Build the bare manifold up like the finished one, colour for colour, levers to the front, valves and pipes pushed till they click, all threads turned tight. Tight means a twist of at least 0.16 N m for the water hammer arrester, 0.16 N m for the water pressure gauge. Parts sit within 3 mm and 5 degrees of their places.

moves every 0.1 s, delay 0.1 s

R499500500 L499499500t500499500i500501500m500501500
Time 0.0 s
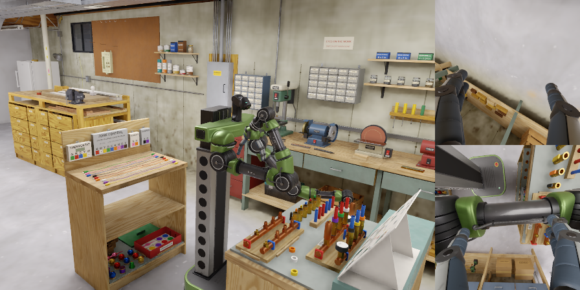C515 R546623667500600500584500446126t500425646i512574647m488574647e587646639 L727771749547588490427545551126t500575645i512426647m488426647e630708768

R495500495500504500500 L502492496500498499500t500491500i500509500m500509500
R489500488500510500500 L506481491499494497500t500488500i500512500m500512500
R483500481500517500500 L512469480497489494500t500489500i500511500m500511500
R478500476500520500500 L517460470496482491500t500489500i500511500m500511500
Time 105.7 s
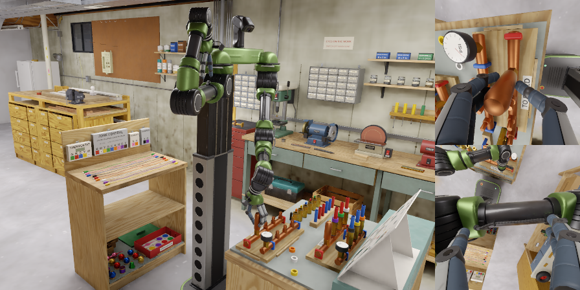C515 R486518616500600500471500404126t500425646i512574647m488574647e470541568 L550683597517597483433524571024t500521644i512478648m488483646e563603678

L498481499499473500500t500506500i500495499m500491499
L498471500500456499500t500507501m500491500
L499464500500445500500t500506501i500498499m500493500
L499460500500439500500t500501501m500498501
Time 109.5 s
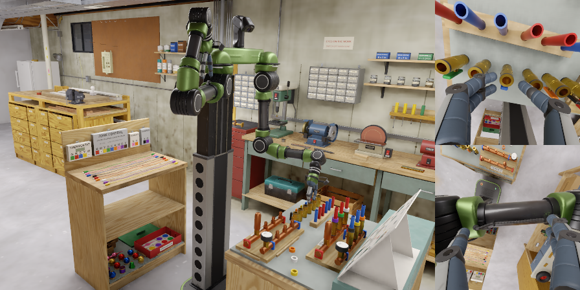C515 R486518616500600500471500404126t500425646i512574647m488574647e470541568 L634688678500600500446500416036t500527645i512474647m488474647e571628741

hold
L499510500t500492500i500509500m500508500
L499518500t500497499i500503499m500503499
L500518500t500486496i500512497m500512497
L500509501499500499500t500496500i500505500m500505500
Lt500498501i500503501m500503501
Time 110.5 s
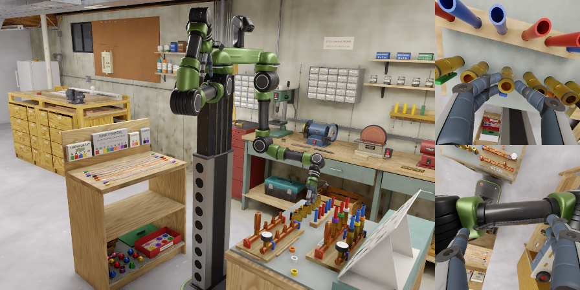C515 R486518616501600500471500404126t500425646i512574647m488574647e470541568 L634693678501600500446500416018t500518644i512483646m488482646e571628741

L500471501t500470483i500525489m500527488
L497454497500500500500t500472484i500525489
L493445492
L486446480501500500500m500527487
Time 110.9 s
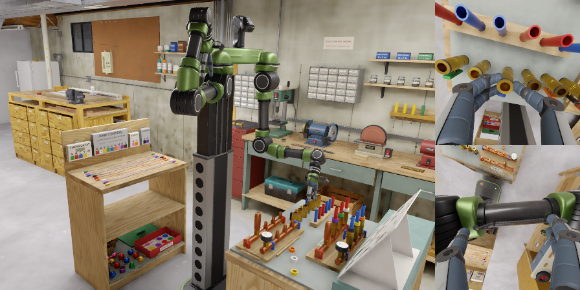C515 R486518616500600500471500404126t500425646i512574647m488574647e470541568 L633685678501600500446500416014t500515642i512484645m488482646e571628741

L478455468
L471470456501500500500
L468483450501500500500
L466492447501500499500
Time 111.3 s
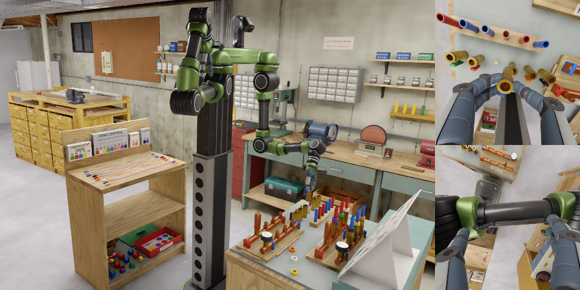C515 R486518616500600500471500404126t500425646i512574647m488574647e470541568 L626669668501600501446502416014t500515642i512484646m488483646e572628740

L465496446
L464498446501500499500
L464498446
L464498446
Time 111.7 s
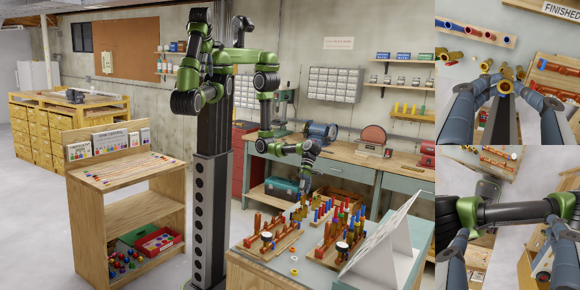C515 R486518616500600500471500404126t500425646i512574647m488574647e470541568 L614667649503600503446504416014t500515642i512484646m488483646e575627734

L464497446500500500500
L465497446
L465497446500500500500
L465497446500500500500
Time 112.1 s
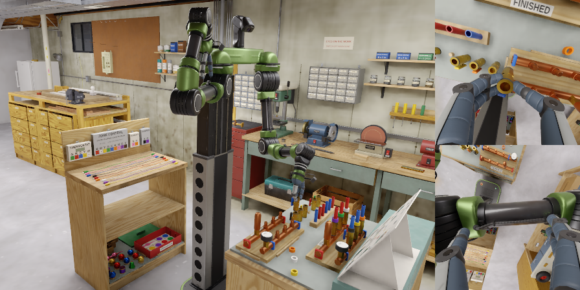C515 R486518616500600500471500404126t500425646i512574647m488574647e470541568 L601667630503600505446506416014t500515642i512484646m488483646e578625722

L464497446500500499500
L464497446500500499500t500473486i500526488
L464497447
L465497447501500500500
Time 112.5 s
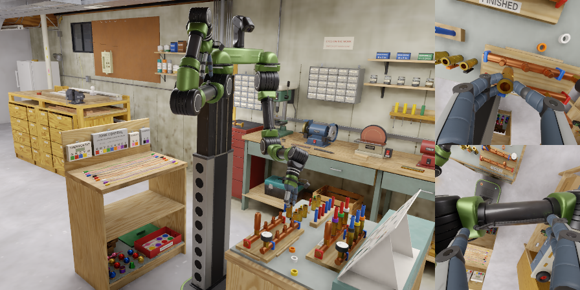C515 R486518616500600500471500404126t500425646i512574647m488574647e470541568 L587667611504600506446507416014t500515642i512484646m488483646e577621707

L466498449
L472503458
L479508470500500499500
L489509485
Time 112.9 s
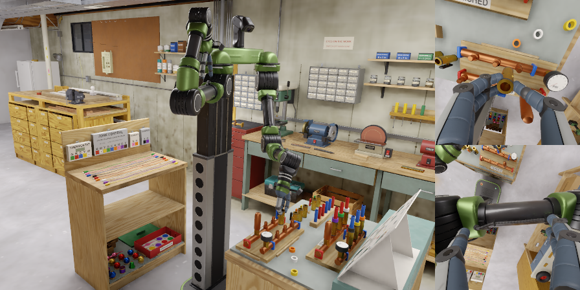C515 R486518616500600500471500404126t500425646i512574647m488574647e470541568 L575667593504600507446509416014t500515643i512484646m488483646e575613691

L495506495
hold
L500500502
hold
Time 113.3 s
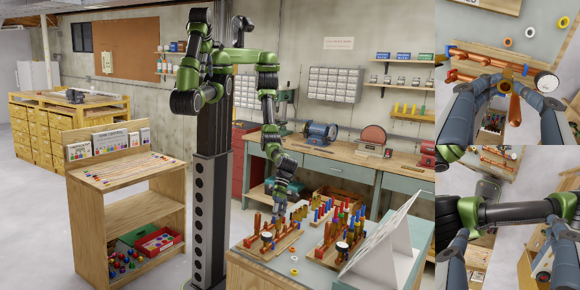C515 R486518616501600500471501404126t500425646i512574647m488574647e470541568 L572670589505600508447509416014t500515643i512484646m488483646e573610687

hold
hold
L500499501498494501500
L501501501497489502500
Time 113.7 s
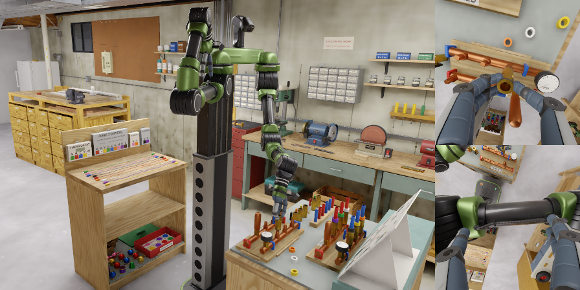C515 R486518616500600500471500404126t500425646i512574647m488574647e470541568 L572670589505600507447509416014t500515643i512484646m488483646e574610687

L501502502498490501500
L501504503499494501500
L500506502
L500509502
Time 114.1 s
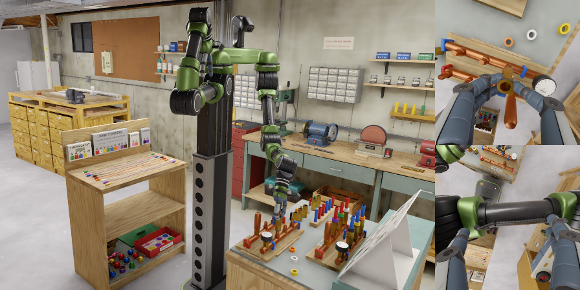C515 R486518616501600500471500404126t500425646i512574647m488574647e470541568 L572671589503600505455506411014t500515643i512484646m488483646e573611689

L500507501
hold
hold
L499499502
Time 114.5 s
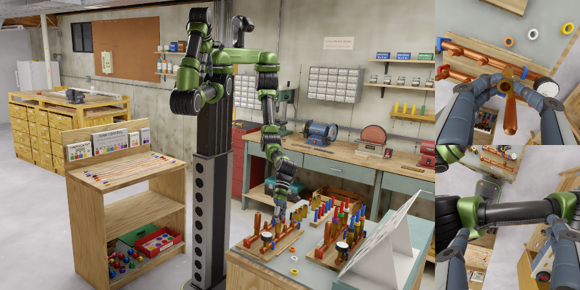C515 R486518616501600500471501404126t500425646i512574647m488574647e470541568 L572673589503600505456506410014t500515643i512484646m488483646e574611689

Lt500473486i500526487m500528486
hold
hold
L500507502
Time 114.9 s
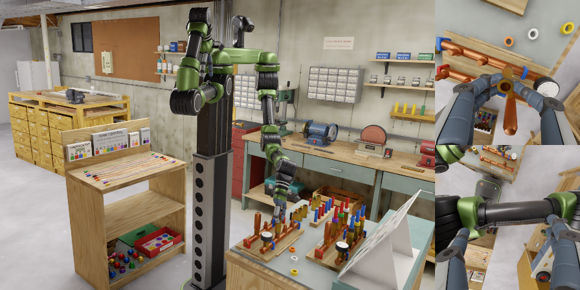C515 R486518616501600500471500404126t500425646i512574647m488574647e470541568 L572673589503600505456506410014t500515643i512484645m488483646e573611689

L500515503
L500522504
L500523505
L500522507
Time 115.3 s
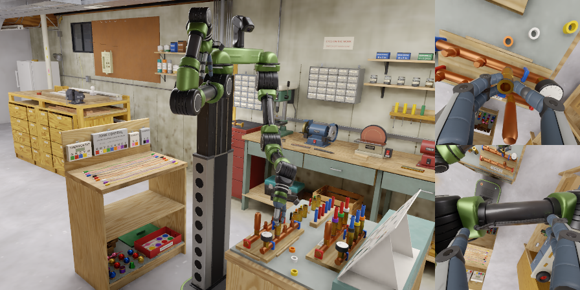C515 R486518616501600500471500404126t500425646i512574647m488574647e470541568 L572677589503600505456505410014t500515643i512485645m488483645e573611689

Lt500471483i500524489m500524489
L500507504
L500495501
L500493501
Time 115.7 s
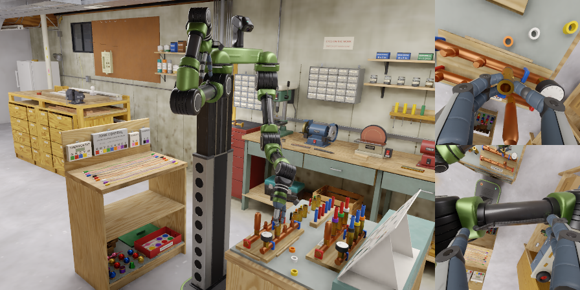C515 R486518617501600500471500404126t500425646i512574647m488574647e470541568 L572678589503600504456505410014t500515642i512485644m488483644e574611688

L500493501
hold
hold
hold
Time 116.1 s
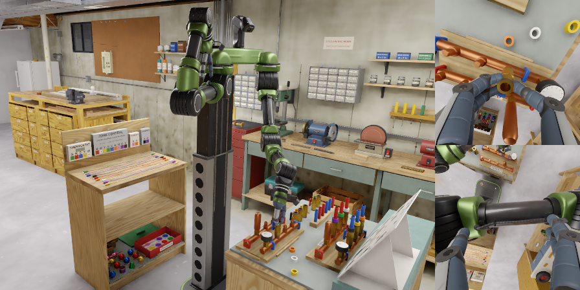C515 R486518615500600501471501404126t500425646i512574647m488574647e470541568 L572677589503600506456507410014t500515642i512484645m488483645e573612689

L500496501t500478489i500519492m500520492
Lt500492497i500507498m500507498
Lt500501500i500499500m500499500
L500494501t500502500i500498500m500498500
L501483503500502500500t500503500i500497500m500497500
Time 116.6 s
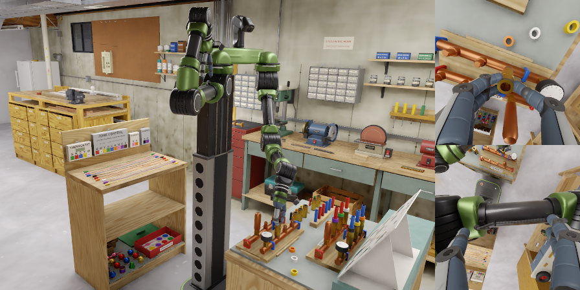C515 R486518616500600500471500404126t500425646i512574647m488574647e470541568 L572677589503600506456506410017t500517643i512484646m488482646e573611689

L504472507500503500500t500503499i500497499m500497499
L512472523500506500500t500507501i500493500m500496500
L522480539499509501500t500506502
L530494553499511501500t500506502i500495501m500496501
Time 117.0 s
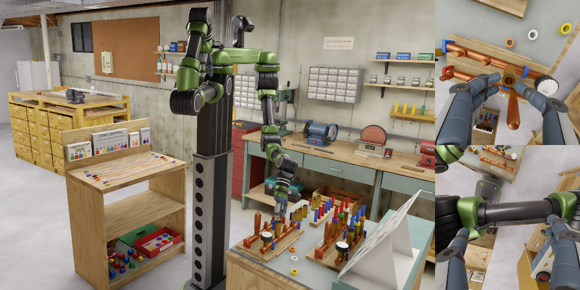C515 R486518616501600500471501404126t500425646i512574647m488574647e470541568 L574669591503600505453506412025t500521643i512480645m488478646e574613691

L534502558499512501500t500503502i500497501
L534508559500512501500t500502501
L534509558500512501500
L533510557500512501500t500501500
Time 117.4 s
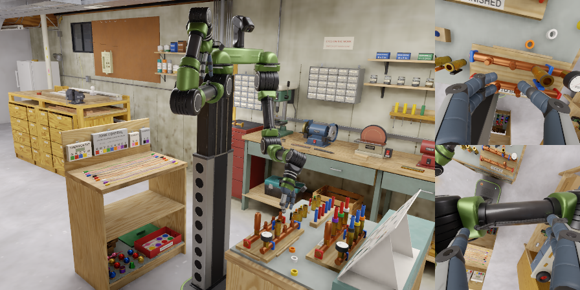C515 R486518616500600500471500404126t500425646i512574647m488574647e470541568 L586669609502600503441504419035t500526645i512475646m488474647e577621707

L533510557500512500500
L533510557500512500500
L534509558500512501500
L534509558500512501500
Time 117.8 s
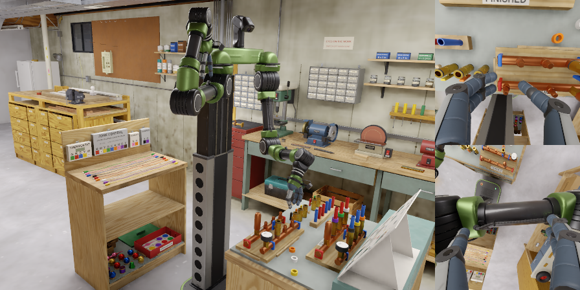C515 R486518616501600500471501404126t500425646i512574647m488574647e470541568 L598672628502600502430503428036t500527645i512474646m488474647e578625720

L534509558500511501500
L534510557500511501500
L534510557500512501500
L533514556500512500500
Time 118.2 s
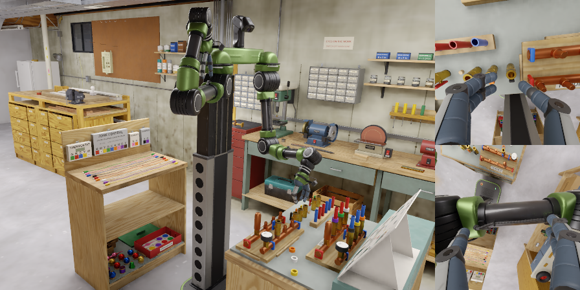C515 R486518616501600500471500404126t500425646i512574647m488574647e470541568 L611675648501600501421501439036t500527645i512474646m488474647e578627730

L530519552500511500500
L523526539500510500500
L514529525500508500500
L506524512
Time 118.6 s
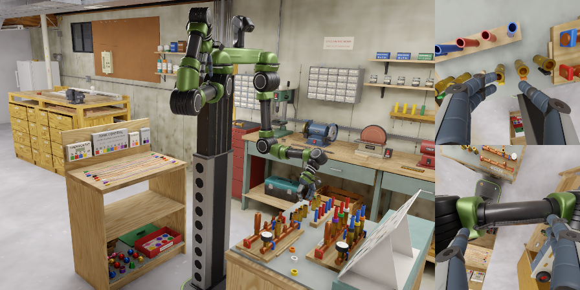C515 R486518616501600500471501404126t500425646i512574647m488574647e470541568 L622682665500600500413500450036t500527645i512474646m488474647e577627735

L502514505
hold
hold
hold
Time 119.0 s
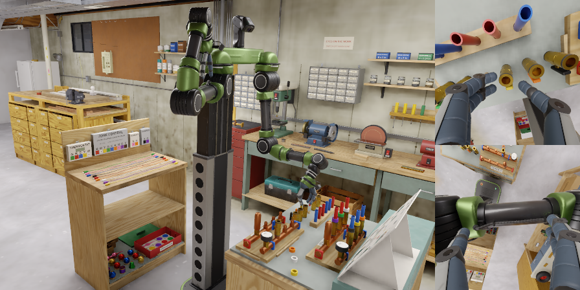C515 R486518616501600500471501404126t500425646i512574647m488574647e470541568 L624688667500600500411500454036t500527645i512474646m488474647e577627735

hold
L500514501t500492500i500508500m500508500
L500525501t500497499i500502499m500503499
L500524501t500486495i500511497m500511497
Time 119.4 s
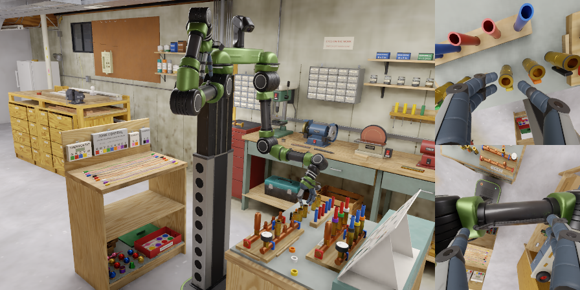C515 R486518616501600500471500404126t500425646i512574647m488574647e470541568 L624690667500600500411500454030t500524645i512477647m488477647e577627735

L500512501t500496500i500505500m500505500
Lt500498501i500503501m500503501
Lt500502502i500499501m500500501
Lt500486494i500509496m500510496
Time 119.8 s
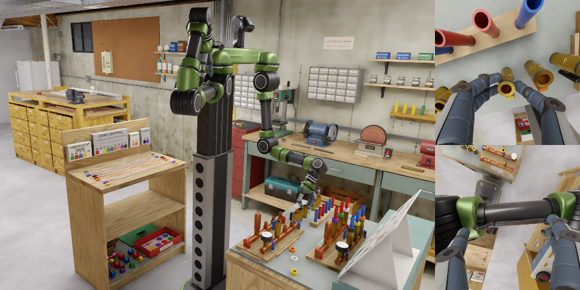C515 R486518616500600500471500404126t500425646i512574647m488574647e470541568 L624695667500600500411500454020t500519645i512482646m488482646e578627734

L499498502t500474486i500520491m500520491
L500486502t500470482i500524488m500524488
L499471501t500473485i500523490
L497454497t500473485i500525489m500526488
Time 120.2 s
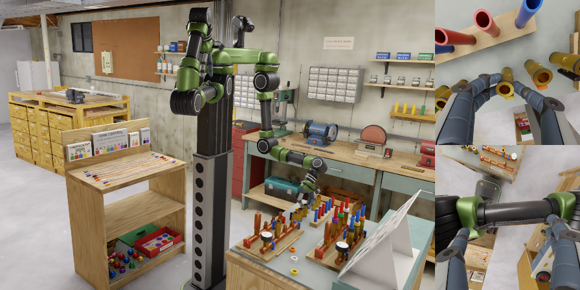C515 R486518616500600500471500404126t500425646i512574647m488574647e470541568 L624693667500600500411500454014t500514642i512483645m488483645e577627735

L491445493t500474486
L482446484501500499500
L472454474
L463470464501500499500
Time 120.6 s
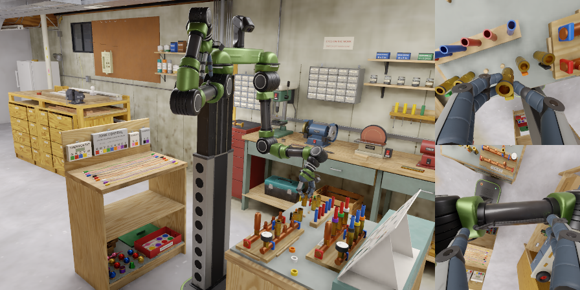C515 R486518616500600500471500404126t500425646i512574647m488574647e470541568 L620675664501600500411501454014t500514642i512484645m488483645e577627735

L457483459
L454492456501500499500
L453495456
L453497455500500499500
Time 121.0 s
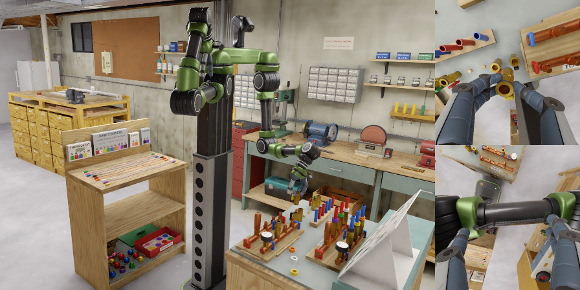C515 R486518616500600500471500404126t500425646i512574647m488574647e470541568 L605669650503600502411503454014t500514642i512484645m488483645e576627732

L452498456
L453497455500500499500
L453497455500500499500
L453497455
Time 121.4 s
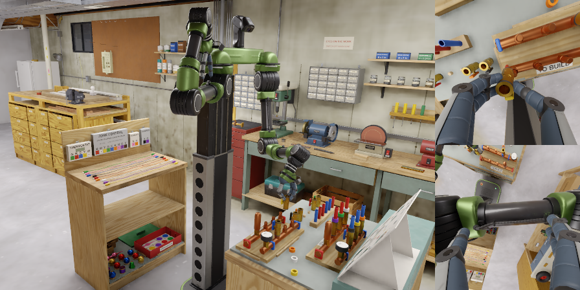C515 R486518616500600500471500404126t500425646i512574647m488574647e470541568 L588668634504600503411505454014t500514642i512484645m488483645e576626724

L453497455500500499500
L453497456
L455498457500500499500t500474487i500526488
L463503465
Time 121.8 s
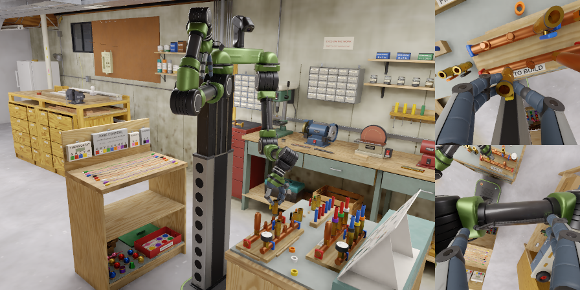C515 R486518616500600500471500404126t500425646i512574647m488574647e470541568 L571668619506600504411507454014t500514642i512484645m488483645e574623712

L473508475
L485509488
L494506496499500500500
hold
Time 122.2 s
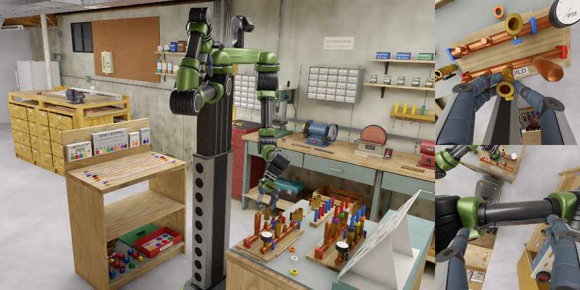C515 R486518616501600500471501404126t500425646i512574647m488574647e470541568 L562670610506600504412508454014t500515643i512484645m488484645e571619703

L500500502
hold
hold
L500501501499500501500
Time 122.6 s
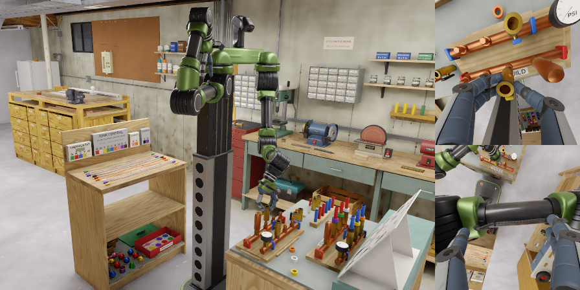C515 R486518616500600500471500404126t500425646i512574647m488574647e470541568 L561671610506600503412507454014t500515643i512484645m488484645e571619703

L500503502499500502500
L500504502
L500504502
L500506502
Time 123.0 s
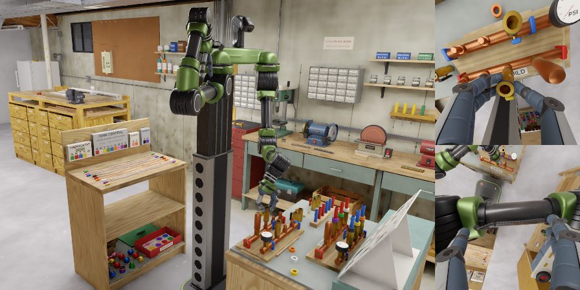C515 R486518616501600500471501404126t500425646i512574647m488574647e470541568 L561672610505600503411505454014t500515643i512484645m488484645e572620703

L500509502
L499508502
hold
hold
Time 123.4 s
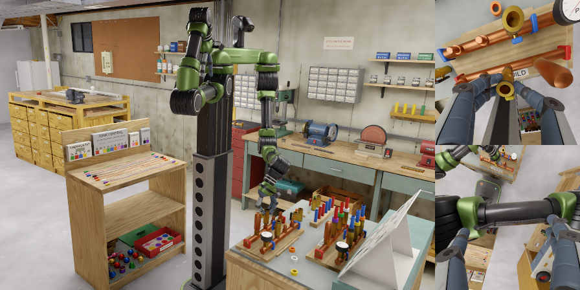C515 R486518616500600500471500404126t500425646i512574647m488574647e470541568 L561675610505600503411505454014t500515643i512484645m488484645e572620704

hold
hold
L500507502
L500515503
L500522504
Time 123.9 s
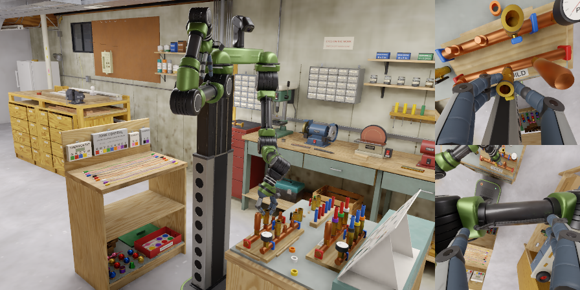C515 R486518616501600500471501404126t500425646i512574647m488574647e470541568 L561677610505600503411505454014t500515643i512484645m488484645e572620704

L500522505
L500521506
Lt500472484i500524489m500524489
L500507504
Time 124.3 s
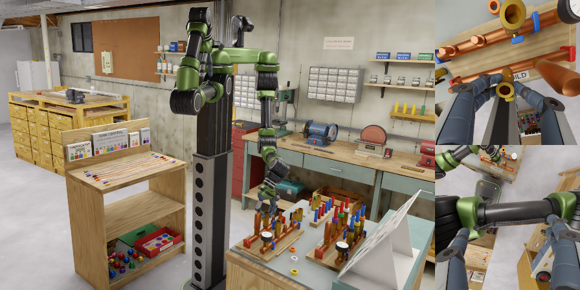C515 R486518617501600500471500404126t500425646i512574647m488574647e470541568 L561680610505600501411505454014t500515642i512484645m488484645e572619704

L500496502
L501493502
hold
hold
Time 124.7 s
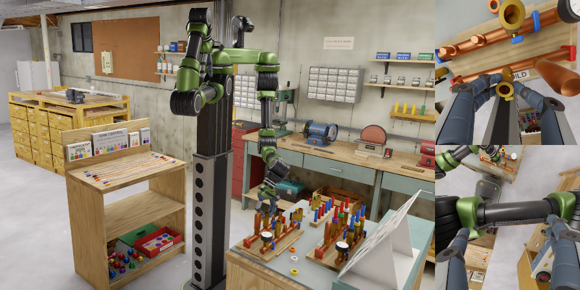C515 R486518615501600501471501404126t500425646i512574647m488574647e470541568 L561679610505600503411506454014t500515642i512484645m488483645e571620703

hold
hold
L500497501t500478489i500518492m500519492
Lt500492497i500506498m500507498
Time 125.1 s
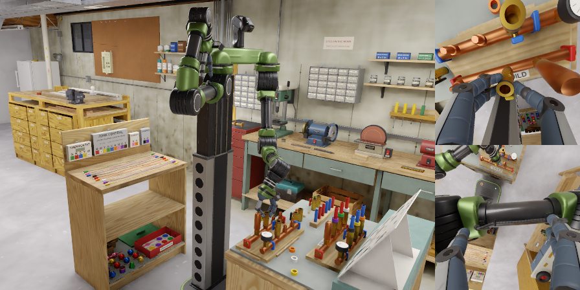C515 R486518616501600500471500404126t500425646i512574647m488574647e470541568 L561679610505600503411506454014t500515642i512484645m488484645e572620704

L500497501t500501500i500499500m500499500
L500494501t500502500i500498500m500498500
L500483502500499500500t500503500i500497500m500497500
L503470504500498500500t500503500i500496500m500496500
L514464513499495500500t500507501i500494500m500494500
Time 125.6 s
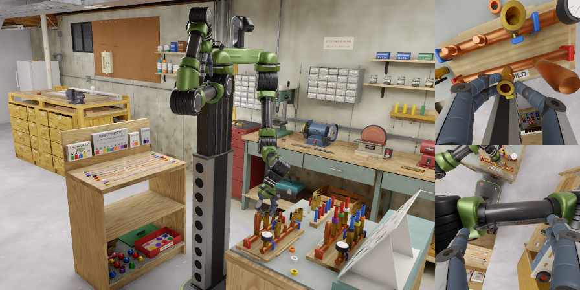C515 R486518616500600500471500404126t500425646i512574647m488574647e470541568 L561677610505600503412505454020t500518643i512481646m488481646e572620704

L528469525499492501500t500507502i500494501
L540485536499489501500
L546502542499488501500m500498501
L549514544499489501500t500502501
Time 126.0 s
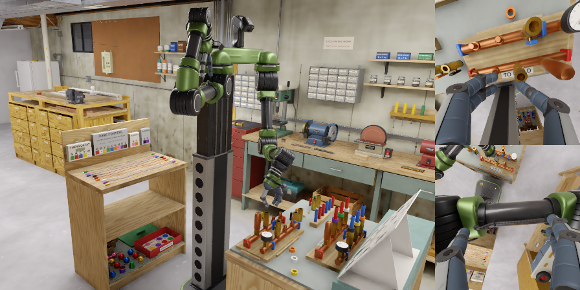C515 R486518616501600500471501404126t500425646i512574647m488574647e470541568 L569667616503600502416504446032t500525645i512475646m488475646e574622710

L550518544499489501500
L549519544499489501500
L548520543499489501500
L547523542500489500500
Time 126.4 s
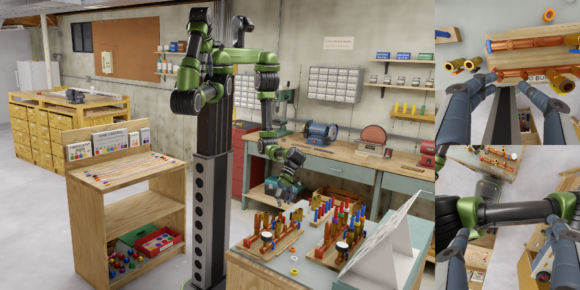C515 R486518616500600500471500404126t500425646i512574647m488574647e470541568 L587672630501600501424501435035t500527645i512475646m488474647e576626724

L544527539500489500500
L533532530499490500500
L520534520499493500500
L509526510500496500500
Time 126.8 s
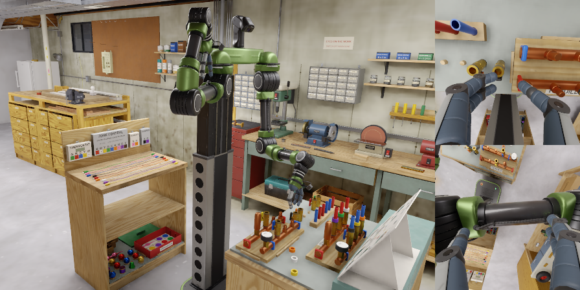C515 R486518616501600500471501404126t500425646i512574647m488574647e470541568 L603681643500600500433500426035t500527646i512475646m488474647e575627733

L503515504
hold
hold
hold
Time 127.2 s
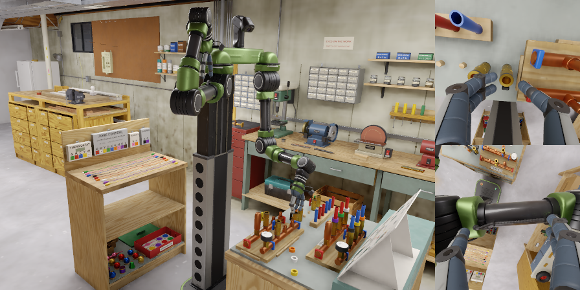C515 R486518616501600500471500404126t500425646i512574647m488574647e470541568 L605688645500600500436500423035t500527646i512475646m488474647e575627734

hold
L499512501499500500500t500496500i500504500m500505500
L499524501t500492500i500507500m500508500
L499523501t500491497i500507498m500507498
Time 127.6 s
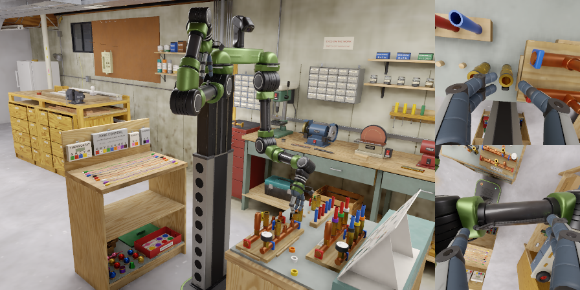C515 R486518616501600500471500404126t500425646i512574647m488574647e470541568 L605689645500600500436500423034t500526646i512475646m488475647e575627734

L500512500t500497500i500502500m500503500
Lt500496500i500504500m500505500
L500500501t500496499i500503499m500504499
Lt500482492i500514495m500515494
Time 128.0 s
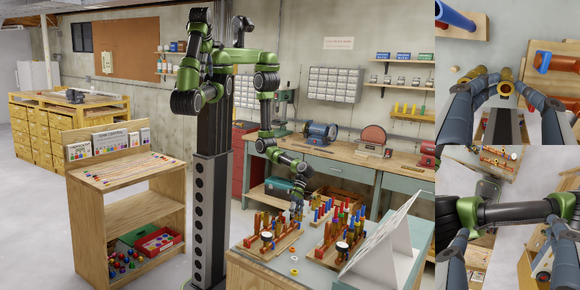C515 R486518616500600500471500404126t500425646i512574647m488574647e470541568 L605695645500600500436500423022t500520645i512480646m488481647e575627733

L500498502t500471484i500523490m500524489
L499487501t500470482i500525489m500526488
L498474499t500470483i500526489m500527488
L491462490500500499500t500471484
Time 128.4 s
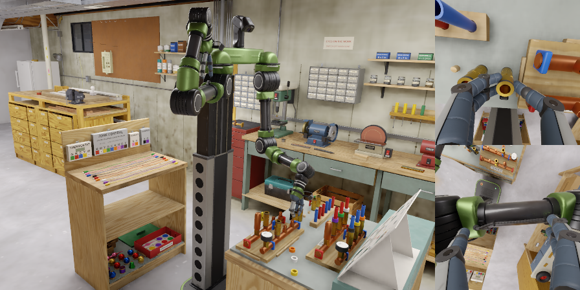C515 R486518616500600500471500404126t500425646i512574647m488574647e470541568 L605694645500600500436500423016t500516643i512482645m488482646e575627734

L482457480501500499500
L473460469i500526488m500527487
L469466462502500499500
L469471457
